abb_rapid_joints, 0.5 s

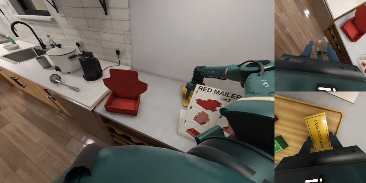R joints 86 69 -123 54 -68 71 -5, 377 -612 911, -18 6 -98, 27 96 0, 57. L joints 148 66 -111 132 -69 90 -117, 343 243 1265, 35 -1 -94, 0 -100 1, 46. Torso joints 503. Base. Head -24 44. Camera 104 -33 1434, 66 -29 -69, -41 -91 0
T_ROB_R: MoveAbsJ [86.3,69.2,-123.3,54.0,-68.1,71.1,-4.8], vmax, fine, tool0;
T_ROB_R: g_MoveTo 56.9;
T_ROB_L: MoveAbsJ [148.0,66.0,-110.6,131.7,-69.3,90.3,-116.8], vmax, fine, tool0;
T_ROB_L: g_MoveTo 46.4;
Set_torso [502.5];
Set_base [0.0,0.0,0.0];
Set_head [-23.9,43.9];

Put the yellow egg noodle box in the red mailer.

T_ROB_R: MoveAbsJ [93.8,72.9,-122.3,58.6,-73.3,77.5,-2.3], vmax, fine, tool0;
T_ROB_R: g_MoveTo 55.4;
Set_base [0.0,0.1,0.0];
